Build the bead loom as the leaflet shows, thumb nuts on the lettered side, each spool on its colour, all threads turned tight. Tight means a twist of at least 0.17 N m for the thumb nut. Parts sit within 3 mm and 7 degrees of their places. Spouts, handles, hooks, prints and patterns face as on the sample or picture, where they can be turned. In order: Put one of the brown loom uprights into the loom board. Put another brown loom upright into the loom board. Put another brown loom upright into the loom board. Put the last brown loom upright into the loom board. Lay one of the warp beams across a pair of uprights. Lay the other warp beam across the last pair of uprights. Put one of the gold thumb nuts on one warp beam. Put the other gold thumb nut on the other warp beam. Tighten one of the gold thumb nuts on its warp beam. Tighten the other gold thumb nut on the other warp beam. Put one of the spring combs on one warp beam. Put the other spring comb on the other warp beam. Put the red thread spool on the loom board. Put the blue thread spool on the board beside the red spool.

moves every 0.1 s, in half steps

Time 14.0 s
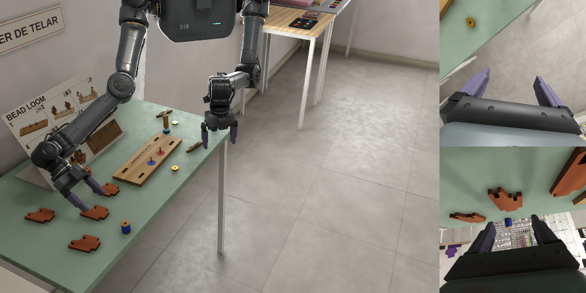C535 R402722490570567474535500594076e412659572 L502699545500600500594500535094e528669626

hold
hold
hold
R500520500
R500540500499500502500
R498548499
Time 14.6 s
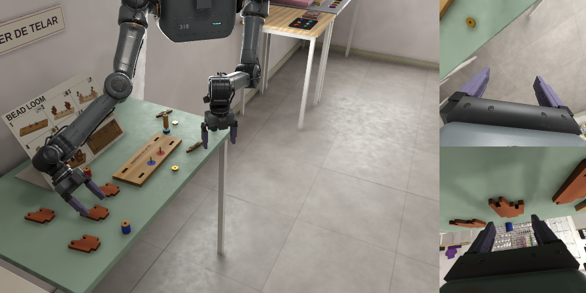C535 R402728490569567474535500594076e409660573 L502699545500600500594500535094e528669626

R498542499
R498524499
hold
hold
R500500500500500500460
R500500500500500500460
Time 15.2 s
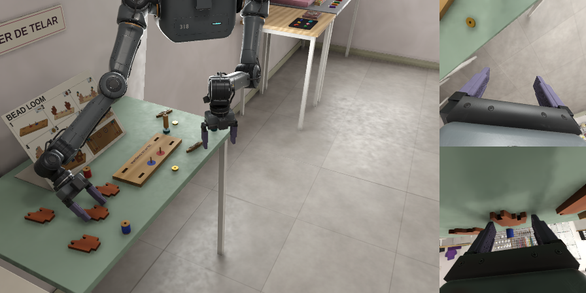C535 R402733490569567474535500594076e403660574 L502699545500600500594500535094e528669626

R500500500500502500460
hold
R500500500500500500500
R500500500500500500460
R500500500500500500490
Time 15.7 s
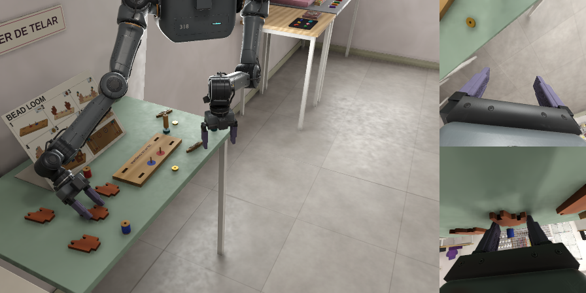C535 R402733490569567473536500593056e404660574 L502699545500600500594500535094e528669626

R500500500500500500490
R500500500500500500490
hold
R500500500
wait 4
R500480500
R500460500
R503454499
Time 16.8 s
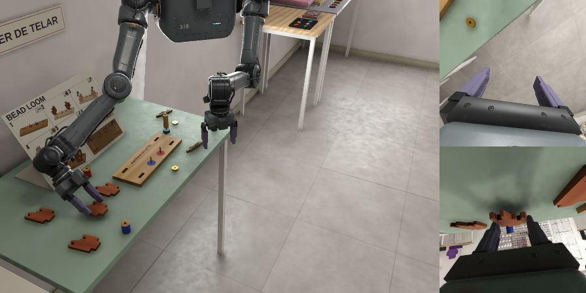C535 R402727490569567473536500593056e408660574 L502699545500600500594500535094e528669626

R500458500
R499476502
R500492500
hold
hold
hold
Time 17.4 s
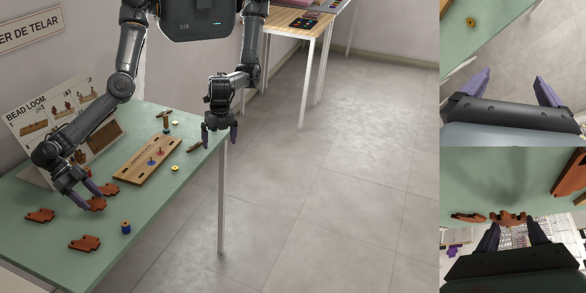C535 R402723490569567473536500593056e412659572 L502699545500600500594500535094e528669626

B502504500
B505510500
B508518500
B511526500
B515532500
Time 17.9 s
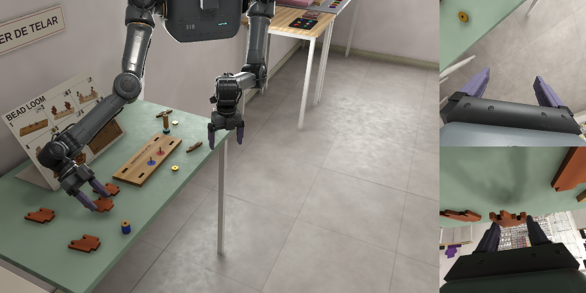C535 R409722489569567473536500593056e419659572 L509699545500600500594500535094e536669626

B518538500
B520544500
B523549500
B525554500
B526557500
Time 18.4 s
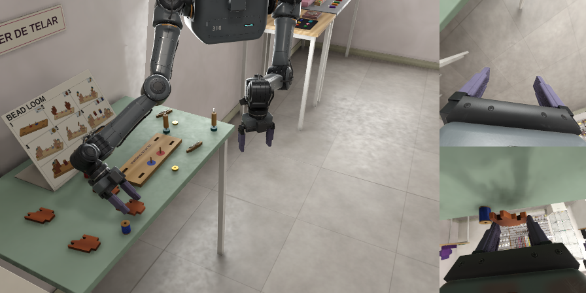C535 R434723488569567473536500593056e447659570 L534699543500600500594500535094e564669623

B527560501
B528561501
B529563500
B529563500
B529562500
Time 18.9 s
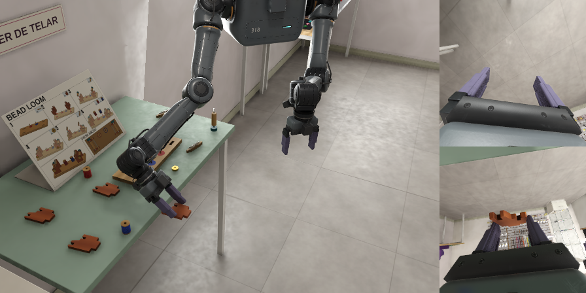C535 R471723485569567473536500593056e485659567 L571699540500600500594500535094e601669621

B528560500
B527558500
B525554500
B523550500
B521546500
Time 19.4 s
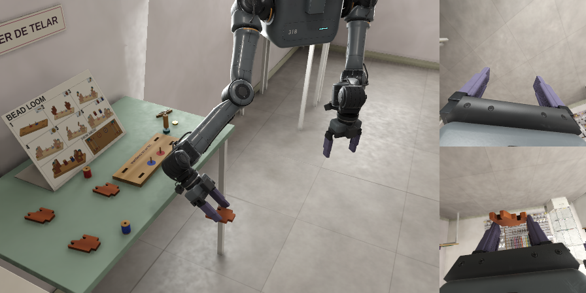C535 R510723482569567474536500593056e520659564 L610699537500600500594500535094e636669618

B518540500
B516534500
B513527500
B509520500
B506513501
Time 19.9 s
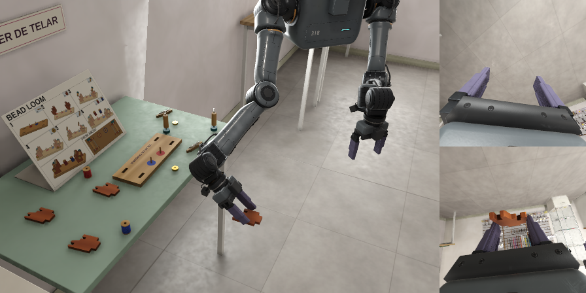C535 R530723480569567473536500593056e539659563 L629699535500600500594500535094e655669617

B503506500
hold
hold
hold
hold
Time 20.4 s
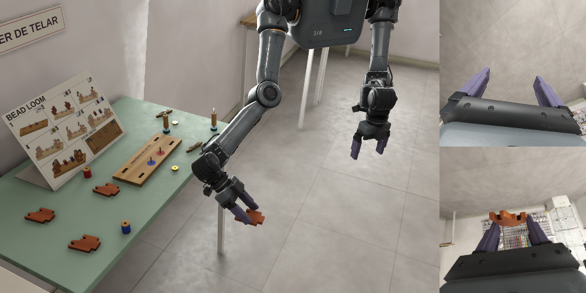C535 R530723480569567473536500593056e540659563 L631699535500600500594500535094e657669616

hold
hold
R488498517502500505500
R473496535504500512500
R455496556508500520500
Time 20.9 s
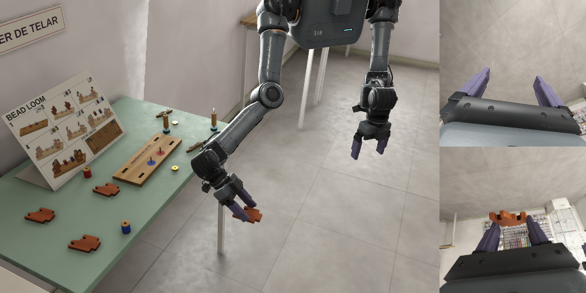C535 R528722484566571474536501593056e543661564 L631699535500600500594500535094e657669616

R443494571510500525500
R436492580512500527500
R434492585513498530500
R432492586513498530500
R430490586513500530500
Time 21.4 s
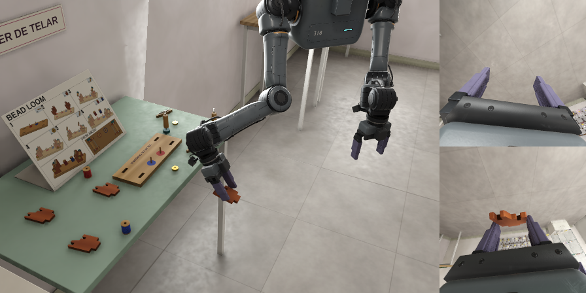C535 R510720505544588482536501593056e551667570 L631699535500600500594500535094e657669616

R430490586513500530500
R432490586513500530500
R432490586513500530500
R430488586513500530500e486532552
R430488586514500528500e481534561
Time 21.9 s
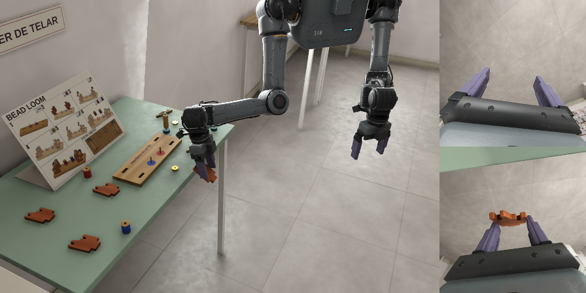C535 R491717529517598493536500593056e550675582 L631699535500600500594500535094e657669616

R430488586512500527500
R430488586511500529500
R430486586513500530500
R430486586513500530500
R430486586510500531500
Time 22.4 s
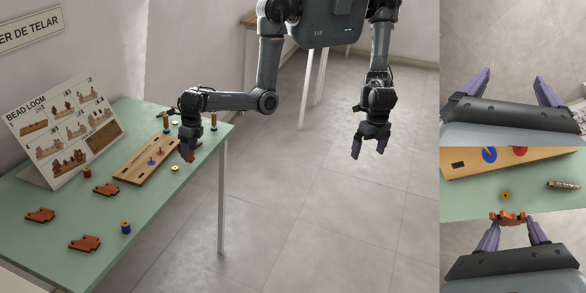C535 R471713553489599505536500593056e542682599 L631699535500600500594500535094e657669616

R432484586510500531500
R432484586513500530500
R430484586513500530500
R430482586513500530500e452498589
R432482586511500529500
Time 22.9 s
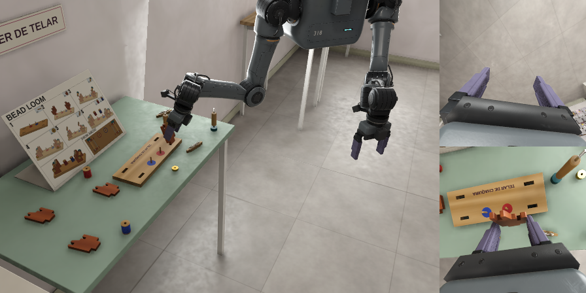C535 R452709577461591516536500593056e531685623 L631699535500600500594500535094e657669616

R431484584511500529500
R433488585511500529500
R436498580512500527500
R453528556508500520500
R472556533504500512500
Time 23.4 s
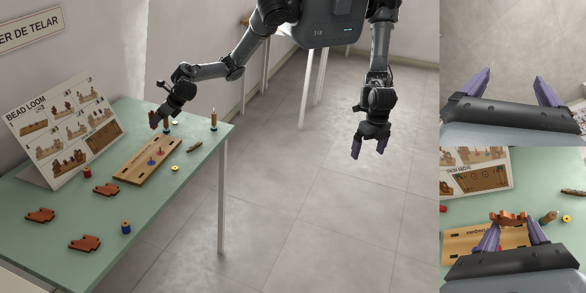C535 R435709597439576524536500593056e509670656 L631699535500600500594500535094e657669616

R487560519
R497548509
R502528501
hold
R500500500500500500500
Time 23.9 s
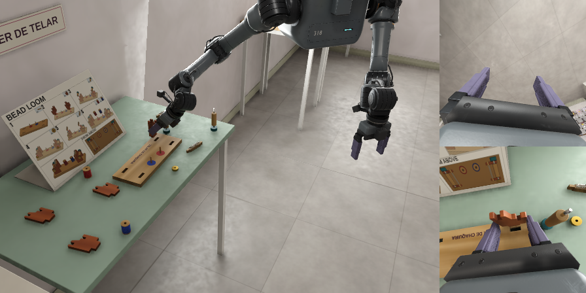C535 R433719600437574524536500593056e497657663 L631699535500600500594500535094e657669616

hold
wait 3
R505504498
R510510495
R513512494
R510510497
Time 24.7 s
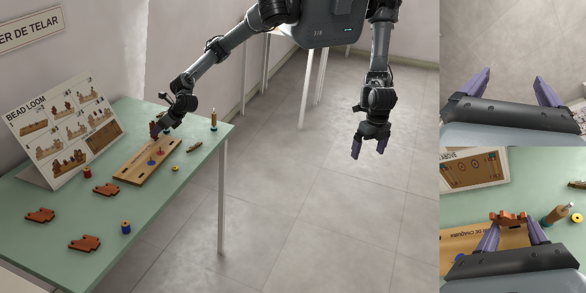C535 R435721599437574524536500593056e496657663 L631699535500600500594500535094e657669617

R505510498498500499500
R501508498
R500504500
R500504500
R502504501
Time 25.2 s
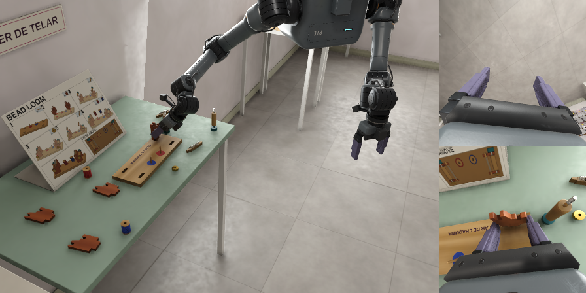C535 R436723599438574524536501593056e495656663 L631699535500600500594500535094e657669616

R502504501
R501506503
R501508503501500498500
R501508503
R502510501
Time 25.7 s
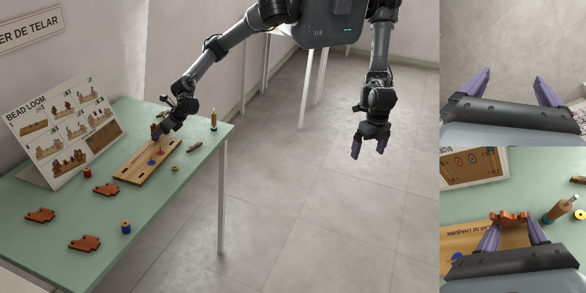C535 R436724599437574524536501593056e494655663 L631699535500600500594500535094e657669617

hold
hold
hold
R504510501
R505514504
R505516504499500496500
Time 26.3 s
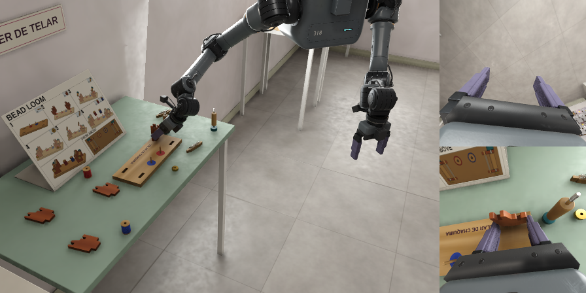C535 R436724599437574524536501593056e493654662 L630699535500600500594500535094e657669617

R505518504
R505518504
R505518504
R507518505
R509520505500500494500
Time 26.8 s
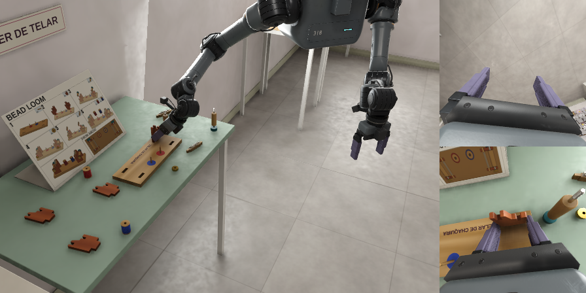C535 R436726599437574524536501593056e492653662 L630699535500600500594500535094e657669617

hold
hold
R506510502499500497500
R502502501500500500512
R500500500
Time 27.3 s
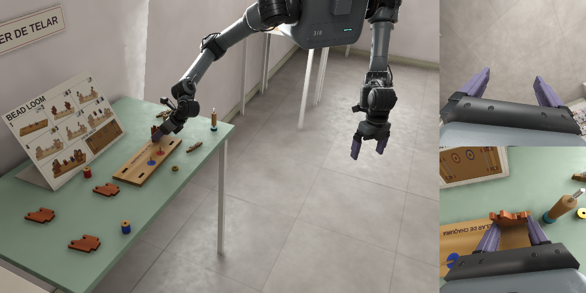C535 R436726599437573524536500593056e492653662 L631699535500600500594500535094e657669617

hold
hold
hold
hold
hold
hold
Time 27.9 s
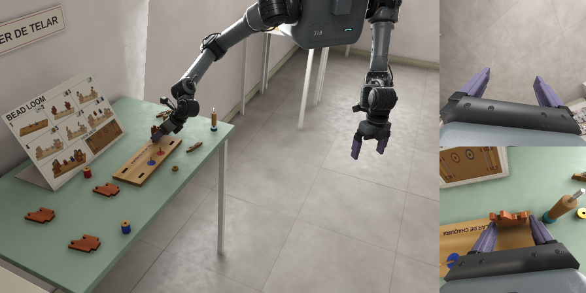C535 R436726599437574524536500593068e492654662 L631699535500600500594500535094e657669616

R501480498
R501458496500500500508
R505446485498500495500
R510444472495500490500
R522464448492500480500
